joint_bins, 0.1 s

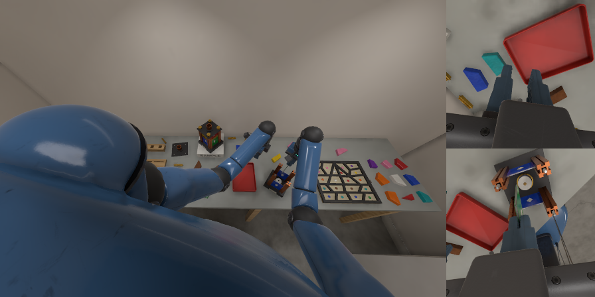R joints -15 31 81 0 -112 28, 587 -75 263, 0 0 -100, -22 -98 0, 2. L joints -13 27 77 0 -105 -82, 582 95 210, 0 0 -100, -100 9 0, 23. Torso joints 831. Base. Camera 92 36 945, 48 28 -83, 51 -86 0

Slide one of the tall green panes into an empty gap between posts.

125 129 126 128 129 123 0 128 128 128 128 128 128 62 128 128 128 128
